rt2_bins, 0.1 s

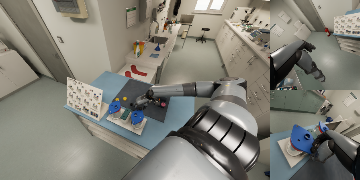R 440 -363 167, 0 -1 -100, 60 80 -1, 33, tips 17 22 124, 26 71 125, 6 71 125, -13 40 66. L 371 482 600, 0 0 -100, -100 0 0, 96, tips 17 13 122, 29 -106 123, 6 -107 125, -18 -107 121. Base. Head -38 45. Camera 114 -49 826, 56 -44 -71, -62 -79 0

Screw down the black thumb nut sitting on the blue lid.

0 128 128 128 128 127 138 168 128 128 128 128 128 128 128 128 128 128 128 128 128 128 128 128 128 128 0 128 128 128 128 128 128 128 128 128 128 128 128 128 128 128 128 128
